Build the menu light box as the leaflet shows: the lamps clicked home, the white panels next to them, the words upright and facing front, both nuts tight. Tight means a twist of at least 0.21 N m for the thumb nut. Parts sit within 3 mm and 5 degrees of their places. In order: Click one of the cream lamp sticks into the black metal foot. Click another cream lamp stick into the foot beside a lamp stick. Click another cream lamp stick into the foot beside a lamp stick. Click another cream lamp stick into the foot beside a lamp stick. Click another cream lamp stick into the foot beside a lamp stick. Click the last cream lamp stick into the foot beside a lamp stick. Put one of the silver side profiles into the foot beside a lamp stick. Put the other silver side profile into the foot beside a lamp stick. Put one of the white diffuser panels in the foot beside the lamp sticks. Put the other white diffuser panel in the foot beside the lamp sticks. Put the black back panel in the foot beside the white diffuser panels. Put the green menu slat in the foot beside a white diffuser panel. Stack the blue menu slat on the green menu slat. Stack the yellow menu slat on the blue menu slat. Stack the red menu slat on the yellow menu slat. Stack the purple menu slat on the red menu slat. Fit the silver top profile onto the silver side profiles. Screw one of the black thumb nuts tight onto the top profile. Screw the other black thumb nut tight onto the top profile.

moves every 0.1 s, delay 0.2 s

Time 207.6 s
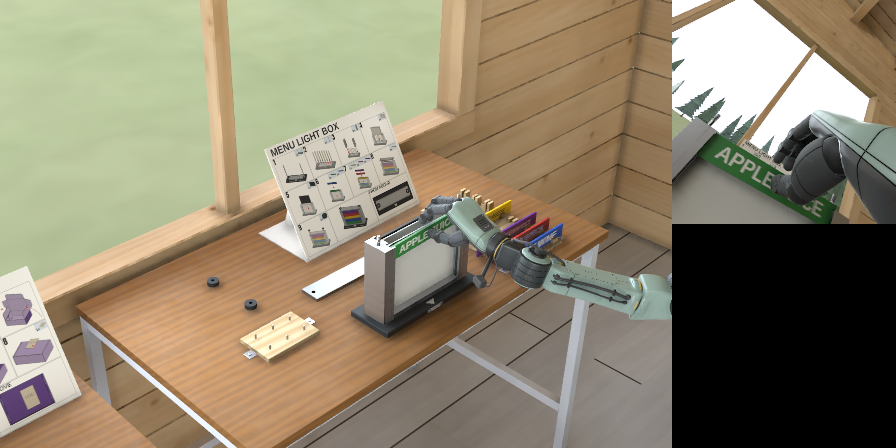C530 R550775713437543565471410532015t519538649i530573650m508573650r487548580e684789664

R499508501511501509500
R498511502509501508500
R497512503507500507500t500498501
R497508503505500505500
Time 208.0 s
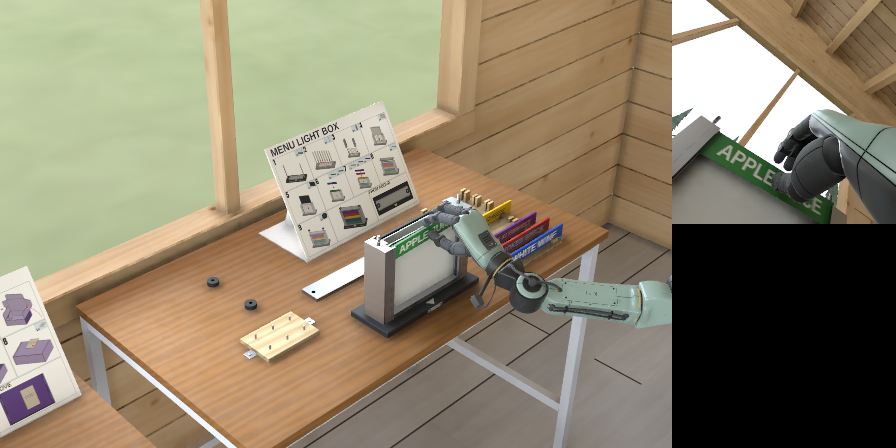C530 R551777712433523570484403517011t519542648i530573650m508573650r487548580e683788664

Rt501498500
hold
Rt502496501
R497503504
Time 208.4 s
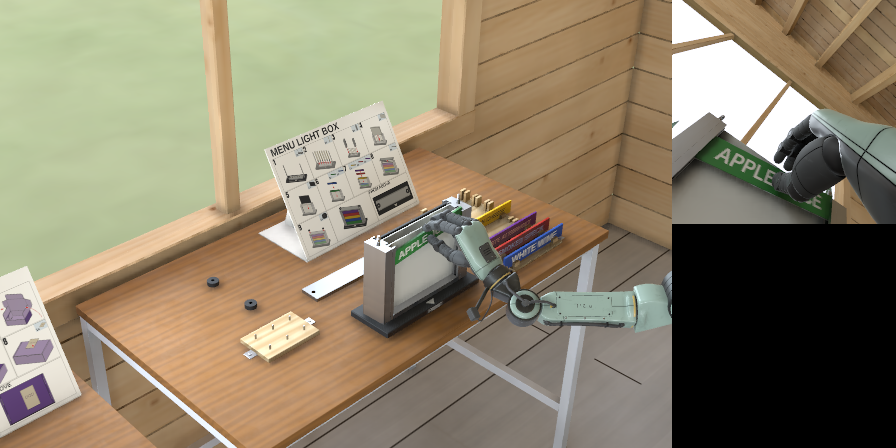C530 R551779712432516571489401511013t519541648i530573650m508573650r487548580e681788665

R497510504t502496501
R497518504t502495501
R496523504t501495501
R497525504t500495501
